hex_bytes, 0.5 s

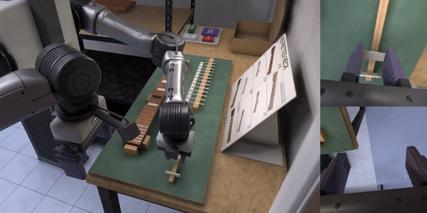R -139 364 325, 0 100 0, -29 0 -96, 94. L 42 570 491, 7 98 19, 95 0 -31, 33. Base. Camera 638, -1 62 78, 100 1 0

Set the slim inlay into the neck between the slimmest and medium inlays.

800800800800800800000CD45427FD8146F67F1B62800800800
